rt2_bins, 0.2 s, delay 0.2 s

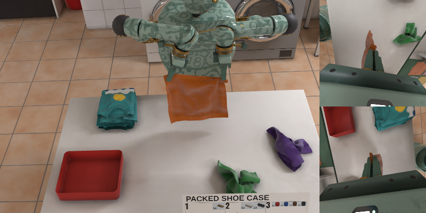R 483 -125 305, 17 -39 -90, -99 -7 -15, 3. L 483 104 301, 17 0 -99, 99 0 17, 4. Base. Camera 1803 -31 1455, -70 -8 -71, -4 100 -8

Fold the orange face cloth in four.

0 146 129 127 128 127 129 254 145 128 126 127 126 126 255 128 128 128
